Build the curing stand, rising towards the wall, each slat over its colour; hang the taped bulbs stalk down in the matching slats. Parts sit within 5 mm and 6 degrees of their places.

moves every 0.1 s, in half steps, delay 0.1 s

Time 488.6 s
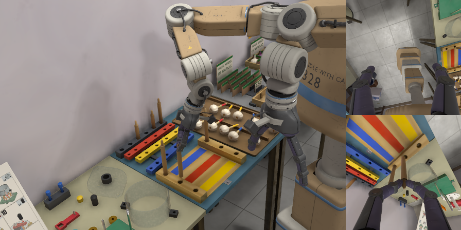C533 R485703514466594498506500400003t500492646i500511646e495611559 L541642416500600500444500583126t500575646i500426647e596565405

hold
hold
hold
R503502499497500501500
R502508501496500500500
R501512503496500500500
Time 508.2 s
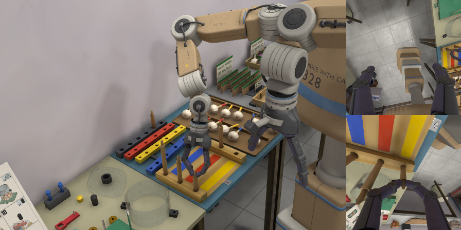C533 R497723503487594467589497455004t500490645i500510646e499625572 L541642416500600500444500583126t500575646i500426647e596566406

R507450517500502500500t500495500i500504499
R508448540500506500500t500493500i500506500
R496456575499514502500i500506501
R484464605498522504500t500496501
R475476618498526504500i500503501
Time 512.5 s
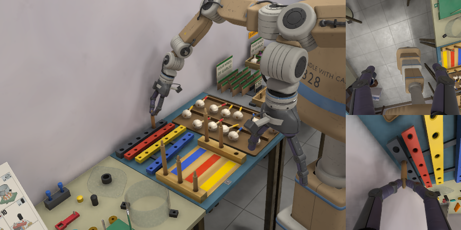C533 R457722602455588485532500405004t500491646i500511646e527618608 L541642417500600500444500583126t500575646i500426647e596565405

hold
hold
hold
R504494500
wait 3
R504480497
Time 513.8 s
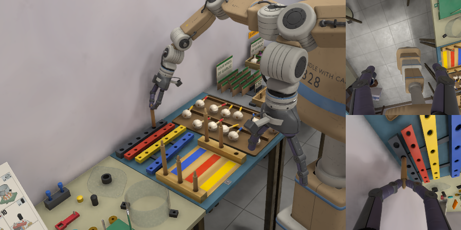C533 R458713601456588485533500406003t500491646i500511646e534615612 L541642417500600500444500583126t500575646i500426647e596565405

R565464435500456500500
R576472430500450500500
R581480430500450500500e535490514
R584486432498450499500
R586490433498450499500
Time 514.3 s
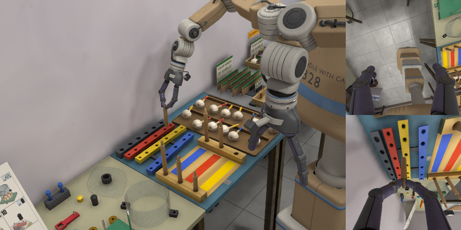C533 R472705586463588471563501422003t500491646i500511646e545611617 L541642417500600500444500583126t500575646i500426647e596565405

R588492434498448499500
R586494437498450499500
R591498436498450499500e506494501
R590500439498450499500
R590502442498450499500
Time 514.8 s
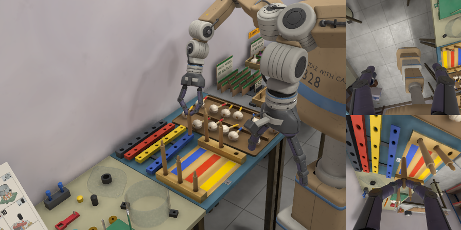C533 R498703566482588457593501463003t500491646i500511646e550607618 L541642417500600500444500583126t500575646i500426647e596565405

R591504445500450500500
R592508447500450500500e480508494
R589512453499454497500e474514493
R585516460499456497500
R575520474500462500500
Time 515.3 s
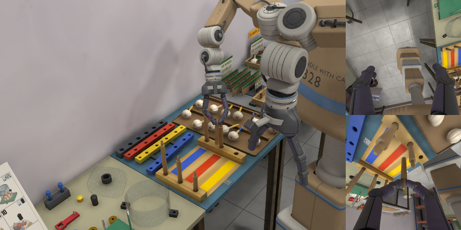C533 R523706551504588453600500509003t500491646i500511646e547608617 L541642417500600500444500583126t500575646i500426647e596565405

R561522488500472500500
R545520501500484500500
R529516509500492500500
R514510508500496500500
R506502501
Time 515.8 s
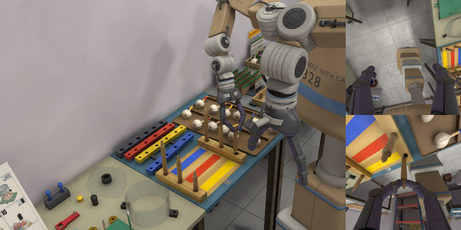C533 R537712548515588455595500531003t500491646i500511646e542609615 L541642417500600500444500583126t500575646i500426647e596565405

hold
R503496499
hold
R501504498501500498500
R501510498
R500512500501500498500
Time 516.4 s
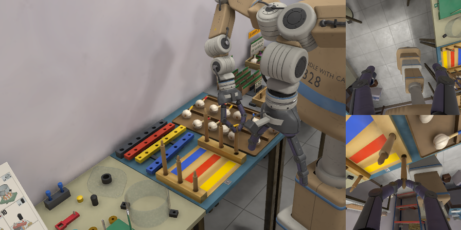C533 R538713548516588456595499532003t500491646i500511646e540610615 L541642417500600500444500583126t500575646i500426647e596565405

R500514500
R503522499
R504530502502500501500
R504530502
R503532504
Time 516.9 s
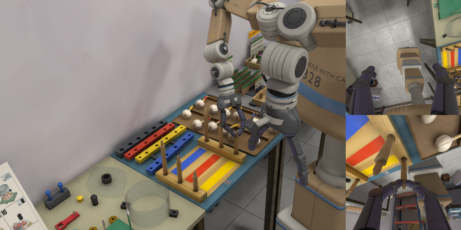C533 R537718548517588456595498532003t500491646i500511646e535612613 L541642416500600500444500583126t500575646i500426647e596565405

R500532504
R500528504
R502520501
hold
hold
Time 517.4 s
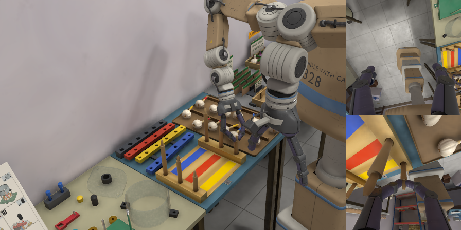C533 R538723549517588456595498532003t500491646i500511645e531614610 L541642417500600500444500583126t500575646i500426647e595565405

R501512503
R501510503t500510496i500486495
R502502501t500503499i500495499
R500492500t500499500i500501500
R501480498t500497500i500503500
R501464498500502500500t500495500i500504500e519480510 Le500500500
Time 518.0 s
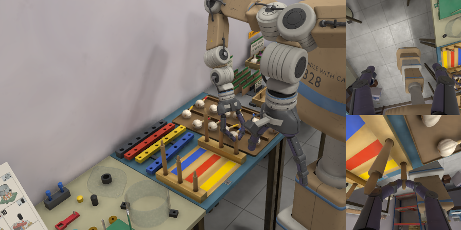C533 R537723549517588456595498532005t500490646i500512646e532614611 L541642417500600500444500583126t500575646i500426647e596565405

R495446502502504501500t500482500i500516500
R480438507504510500500t500484500i500516500
R448440520510522499500t500489500i500510501
R418450531515532497500
R395466539518538496500
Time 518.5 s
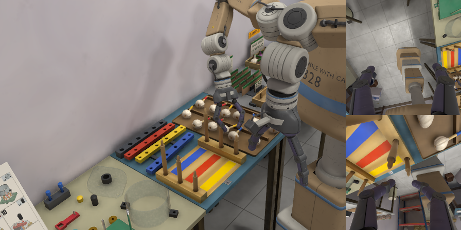C533 R531710551513590459597497523038t500473646i500528646e541607615 L541642416500600500444500583126t500575646i500426647e596565405

R387480541521540495500
R387494541521542495500
R387506541520542497500
R388518540522540498500
R391528539522540498500
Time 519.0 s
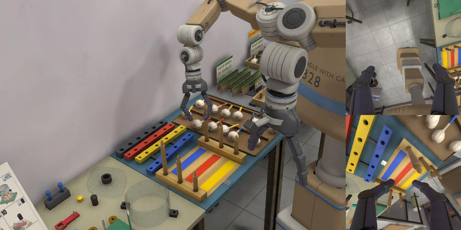C533 R504706562505595471599492489039t500472646i500528647e533609612 L541642417500600500444500583126t500575646i500426647e596565405

R395542539522542498500
R401556536522540498500
R415572531521540500500
R434580526521536500500
R457576517518530501500e448552429
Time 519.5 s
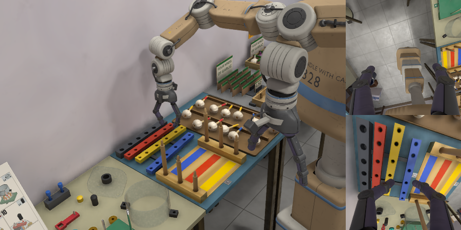C533 R473720573500599489585494448039t500472646i500528647e515620598 L541642417500600500444500583126t500575646i500426647e596565405

R475570509515524501500e462548436
R488550505511514501500e478536452
R498536504
R502516501
R503502499501500503500
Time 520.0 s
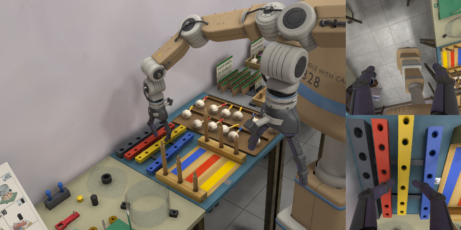C533 R465736576501600499574499433039t500472646i500528647e507630584 L541642416500600500444500583126t500575646i500426647e596565405

hold
hold
R504512500t500505500i500495500
R504526500
R503524499t500505500i500495500
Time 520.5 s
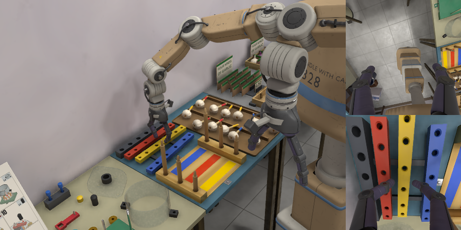C533 R465738576500600500574500433037t500473646i500527647e507631583 L541642417500600500444500583126t500575646i500426647e596565405

R504514500t500505500i500495500
Rt500505500i500495500
Rt500501500i500498500
Rt500511496i500483494
Rt500521490i500468484
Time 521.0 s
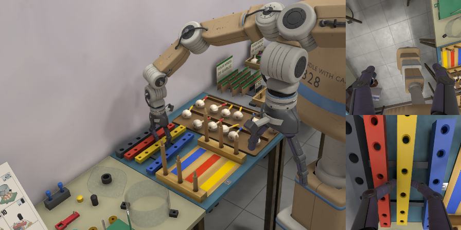C533 R465743577500600500574500433027t500479646i500522647e506634581 L541642417500600500444500583126t500575646i500426647e596565405

Rt500528486i500459477
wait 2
Rt500527487
R503494499
R503480499
R504462497
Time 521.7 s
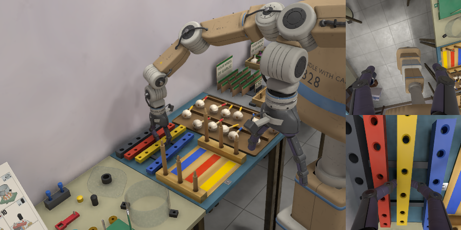C533 R465743577500600500574500433023t500481645i500520646e506634581 L541642417500600500444500583126t500575646i500426647e596565405

R505438498
R508416498
R512392491
R521382482
R532380470
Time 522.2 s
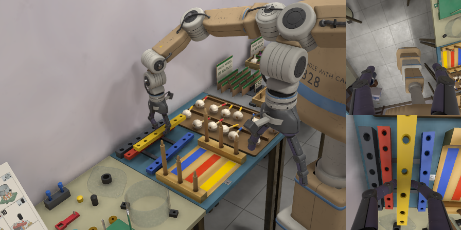C533 R466728576499600500574500433023t500481645i500520646e509623590 L541642417500600500444500583126t500575646i500426647e596565405

R543390457
R560406444
R574424431
R582446419e492482494 Le495502504
R589464411e481478481 Le495502504
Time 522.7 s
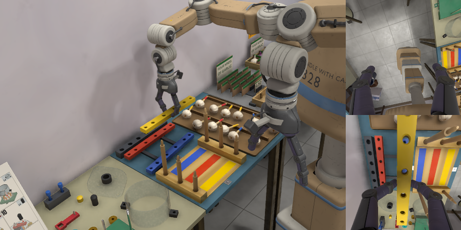C533 R479699563499600500574501433023t500481645i500520646e515615599 L541642417500600500444500583126t500575646i500426647e596565405

R591478411e470482470
R592492413500498496500e462480452
R596506411e448474431
R592518413e443474408
R582538424e446494403
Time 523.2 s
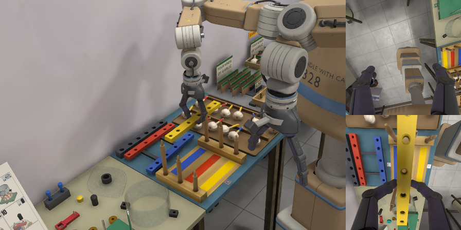C533 R499694542499600500575501434023t500481645i500520646e507609588 L541642417500600500444500583126t500575646i500426647e596565405

R568554437e455518406
R551564457
R531562476
R517548489
R509532496
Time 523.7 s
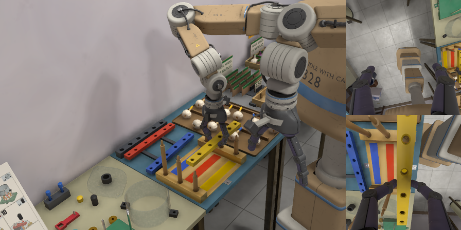C533 R516708526500600501575501434023t500481645i500520646e496614566 L541642416500600500444500583126t500575646i500426647e596565405

R505514498
R503502499
hold
hold
R504502502497500501500
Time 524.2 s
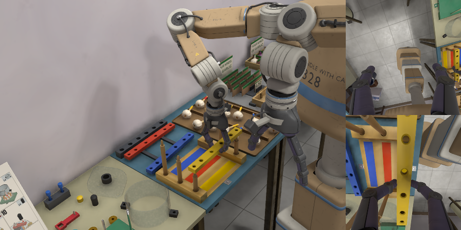C533 R517714525500600500575500434023t500481645i500520646e496617565 L541642417500600500444500583126t500575646i500426647e596565405

R503508504
R503512504
R504514502
R503516499
R500516496
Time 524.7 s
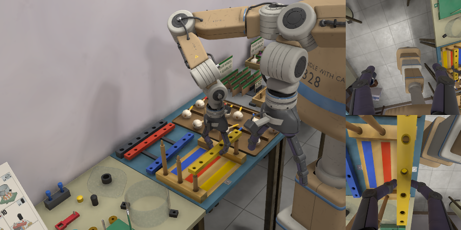C533 R517717526500600499575499434023t500481645i500520646e497619567 L541642417500600500444500583126t500575646i500426647e596565405

R500520496
R502524496
R501516498
R503516499
R503516499
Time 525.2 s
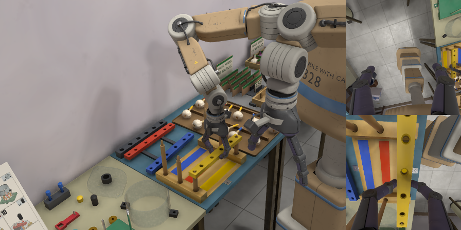C533 R517722525500600499575499434023t500481645i500520646e497622566 L541642417500600500444500583126t500575646i500426647e596565405

hold
hold
R502502501t500514495i500478492
R503496499t500499500i500499500
Rt500498500i500501500
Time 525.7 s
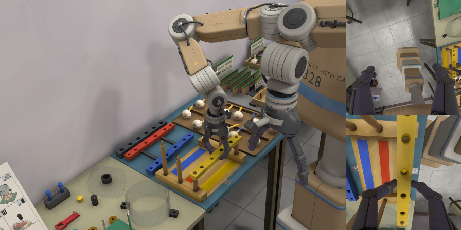C533 R517722525500600499575499434024t500481645i500521646e497623566 L541642416500600500444500583126t500575646i500426647e596565405

R503496499t500497500i500503500
R503482499
R503468499
R504466500
R504470500t500499500
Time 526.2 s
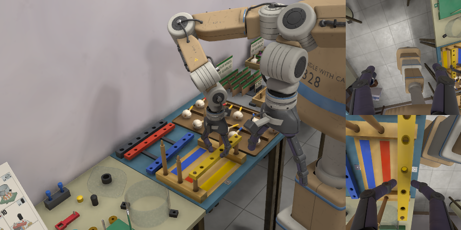C533 R517718525500600499575499434030t500477645i500524646e497621566 L541642416500600500444500583126t500575646i500426647e596565405

R503480499t500498500i500501500
Rt500498501
Rt500498501
hold
Rt500499500
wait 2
R504498502
hold
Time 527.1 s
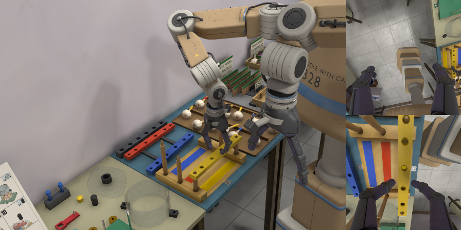C533 R517715525500600499575499434034t500474646i500525646e497619567 L541642417500600500444500583126t500575646i500426647e596565405

R503498499
hold
hold
R491494486t500505500i500496500
R479490471
R460484451t500505500
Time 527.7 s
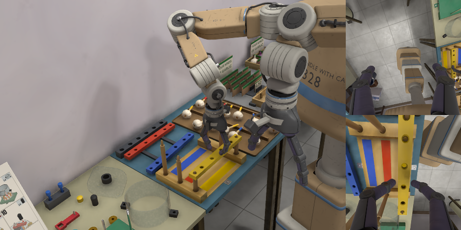C533 R515715523500600499575499434030t500476646i500523646e497618566 L541642417500600500444500583126t500575646i500426647e596565405

R448482436t500505500i500496500
R444486431t500505500i500496500
R451494439502500501500t500505500
R465504456t500505500i500496500
R482514474t500505500i500496500
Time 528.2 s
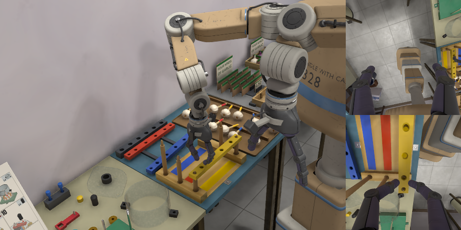C533 R502713507500600500575500434017t500484646i500518646e494616554 L541642416500600500444500583126t500575646i500426647e596565405

R494522490t500505500
R501524498t500505500i500496500
R504524502t500505500i500496500
R504520502t500505500e500508496
R505520503i500497501
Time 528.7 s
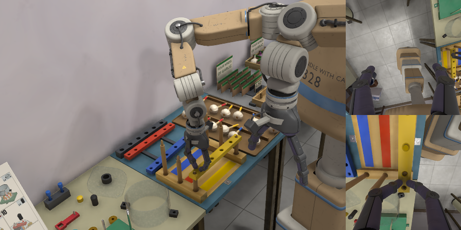C533 R500718506500600500575500434007t500490646i500514646e494619550 L541642417500600500444500583126t500575646i500426647e596565405

R506520501i500497501
Rt500504498i500495498
Ri500493498
hold
Rt500502500i500495499
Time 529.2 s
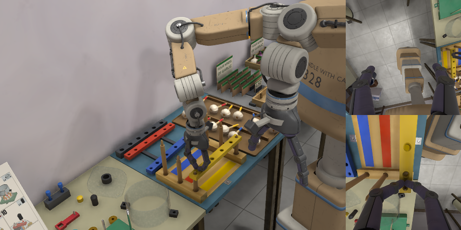C533 R499718506499600500575501434000t500495643i500509644e494619549 L541642416500600500444500583126t500575646i500426647e596565405

Rt500503500i500495499
R506510501t500502500i500496499
R507494499t500494502i500503501
R505478498t500482503i500514502
R504468500t500478502i500518502
R500468509
R489474528499500502500
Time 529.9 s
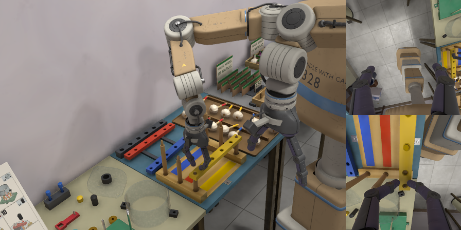C533 R499716505500600500575500434015t500484646i500516646e494617550 L541642416500600500444500583126t500575646i500426647e596565405

R475484550496500503500
R463498569495500504500
R455510583495500504500i500501500
R454516586494500506500e525500584
R453520588494500506500
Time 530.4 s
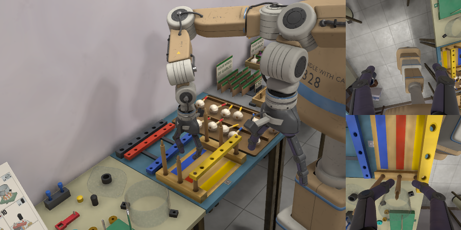C533 R491713520497600497575500434038t500472646i500527646e497615568 L541642417500600500444500583126t500575646i500426647e596565405

R453522588494500506500
R454524589494500506500
R455526587494500508500
R455528585494500508500
R454530586494500508500
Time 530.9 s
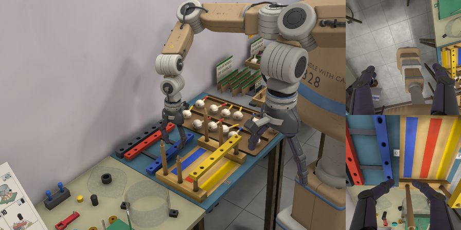C533 R478721544493599491575499434038t500472646i500527646e506617587 L541642417500600500444500583126t500575646i500426647e596565405

R454532586494500508500
R455532583494500506500
R458532578494500506500
R461532572494500506500
R471530559496500507500
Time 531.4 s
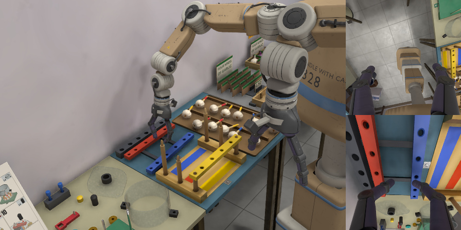C533 R466729565488598485575499434038t500472646i500527646e510621592 L541642417500600500444500583126t500575646i500426647e596565405

R478526545497502505500
R485524533498502504500
R491520520
R498514508
R505504498499500502500
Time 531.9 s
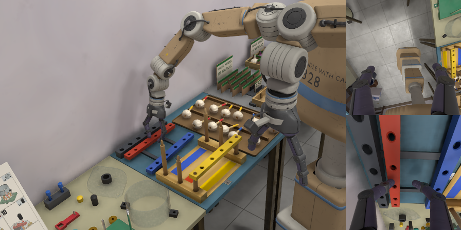C533 R458738578485597482575500434039t500472646i500527646e509628589 L541642417500600500444500583126t500575646i500426647e596565405

R514500491
R516502488
R516498488
R512492491
R505488498
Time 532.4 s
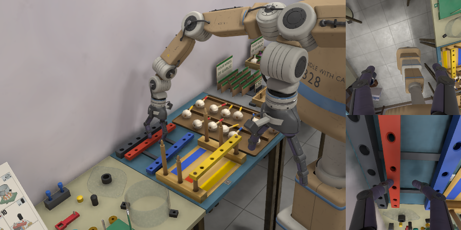C533 R460739578483597482575501434040t500471646i500527646e510627590 L541642417500600500444500583126t500575646i500426647e596565405

R494484506
R487486511
R483494514
R488498514
R494498506
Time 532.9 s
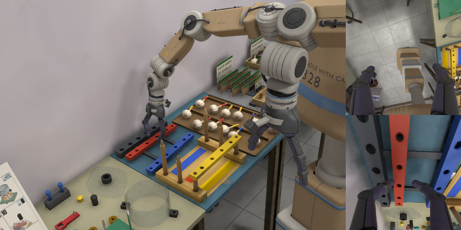C533 R457737580484597482575500434039t500472646i500527646e509627589 L541642417500600500444500583126t500575646i500426647e596565405

hold
hold
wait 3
R503494499
hold
hold
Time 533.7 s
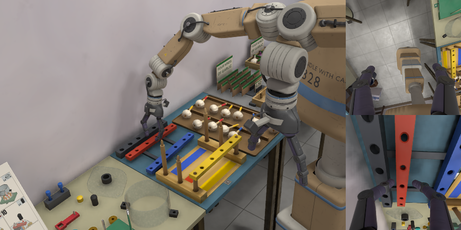C533 R456737580484597482575500434039t500472646i500527646e509628588 L541642417500600500444500583126t500575646i500426647e596565405

R504510502t500503500i500497500
R501524503500502500500t500505500i500495500
R502522501
R502514501t500505500i500495500
Rt500505500i500495500
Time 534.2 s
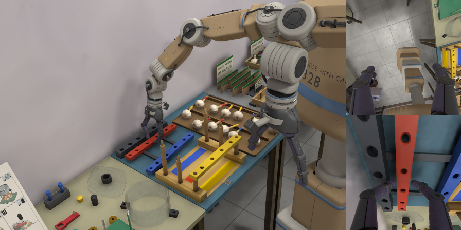C533 R456742581484597482574500433031t500476646i500524646e508632585 L541642417500600500444500583126t500575646i500426647e596565405

Rt500505500i500499500
Rt500505498i500492497
Rt500515494i500475490
Rt500524488i500462480
Rt500527487i500460478
Rt500528486i500460478
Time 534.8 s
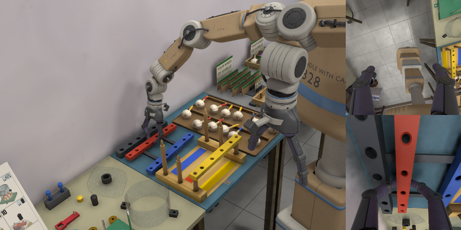C533 R455743581484597482574500433024t500480646i500520646e508633585 L541642417500600500444500583126t500575646i500426647e596565405

hold
Rt500527487
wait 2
R503478499
R503456499
R506428497
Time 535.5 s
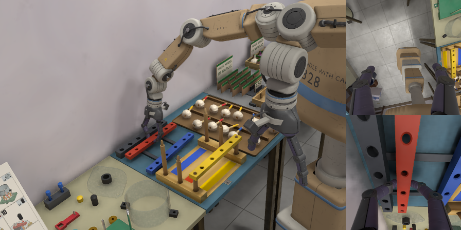C533 R455740581484597482574500433023t500481645i500520646e508632586 L541642417500600500444500583126t500575646i500426647e596565405

R514404491
R527386478
R540378467
R557388453
R568400441
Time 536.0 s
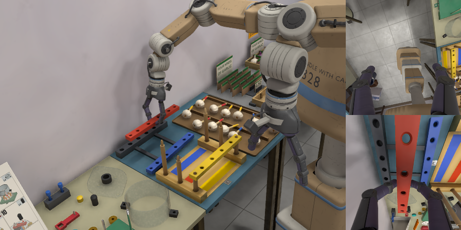C533 R461713576483597482574501433023t500481645i500520646e517616600 L541642417500600500444500583126t500575646i500426647e596565405

R579414429501498498500
R588432420
R596452415
R599472413
R600492411
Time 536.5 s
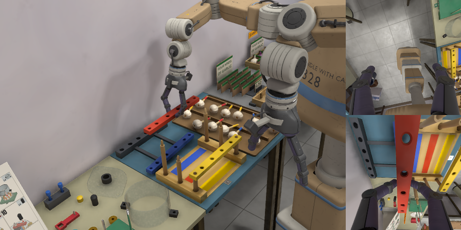C533 R483696556483597483574501433023t500481645i500520646e527614608 L541642416500600500444500583126t500575646i500426647e596565405

R595510417
R577526432
R559536450
R538536471498498499500
R520530488e485504485
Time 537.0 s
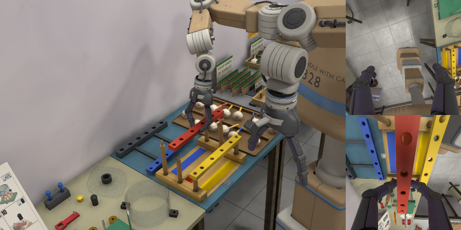C533 R503702538484597483575501433023t500481645i500520646e517615600 L541642416500600500444500583126t500575646i500426647e596565405

R509516496498500499500e494500494
Re496496498
hold
hold
R503502499
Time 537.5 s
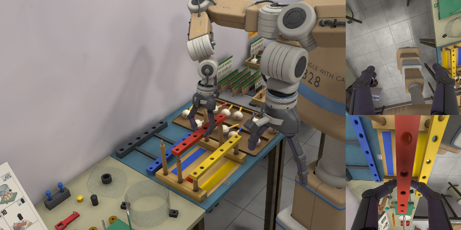C533 R504705537484597482575500434023t500481645i500520646e515615598 L541642417500600500444500583126t500575646i500426647e596565405

R501506498500498500500
R501510498
R503512499
R503514499
R503518499
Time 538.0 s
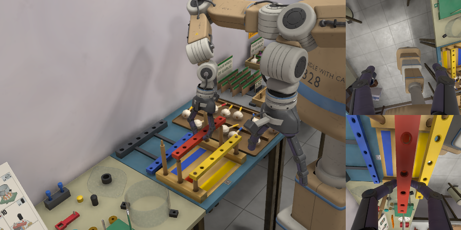C533 R504708536484597482575500434023t500481645i500520646e514615598 L541642417500600500444500583126t500575646i500426647e596565405

R502520501
R504518502
R504516502
R504514502
R504514502
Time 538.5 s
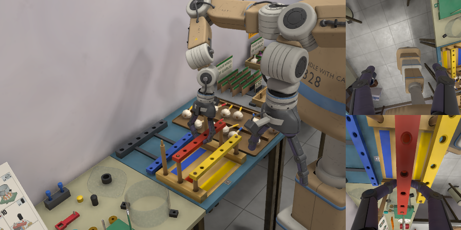C533 R504713537484597482575500434023t500481645i500520646e514617597 L541642416500600500444500583126t500575646i500426647e596565405

hold
hold
hold
R504502500501502498500t500521491i500469486
R503496499t500507498i500488497
